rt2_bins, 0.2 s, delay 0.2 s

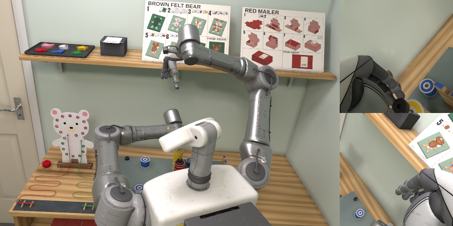R 533 -92 632, 0 0 -100, 100 0 0, 104, tips 9 -10 133, 25 112 135, 7 113 135, -11 113 131. L 654 -228 219, 1 -1 -100, -75 66 -2, 20, tips 15 -31 134, 26 -68 135, 7 -68 135, -11 -47 60. Base. Camera -502 352 1058, 81 -36 -46, -37 -93 7

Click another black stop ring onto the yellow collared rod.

0 128 128 128 128 128 128 0 128 128 128 128 128 128 128 128 128 128 128 128 128 128 121 128 128 128 243 128 127 128 128 129 127 128 129 128 128 128 128 128 128 128
